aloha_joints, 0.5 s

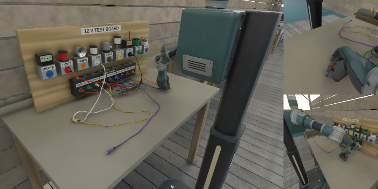R joints 63 53 -100 58 -57 88 75, 388 -356 12, -42 -14 -90, -34 94 0, 9, tips 18 30 106, 18 64 108, 6 43 74, -10 40 65, -21 39 59. Torso joints 754. Base. Camera -189 663 557, 55 -69 -46, -76 -64 5
[1.095, 0.922, -1.752, 1.010, -0.996, 1.543, 1.301, 0.09, 0.018, 0.030, 0.106, 0.018, 0.064, 0.108, 0.006, 0.043, 0.074, -0.010, 0.040, 0.065, -0.021, 0.039, 0.059, 0.754, 0.000, 0.000, 0.000]

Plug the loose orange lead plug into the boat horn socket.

[1.067, 0.894, -1.751, 0.979, -0.994, 1.525, 1.286, 0.10, 0.017, 0.029, 0.107, 0.018, 0.065, 0.108, 0.006, 0.043, 0.074, -0.010, 0.040, 0.066, -0.021, 0.040, 0.059, 0.754, 0.000, 0.000, 0.000]
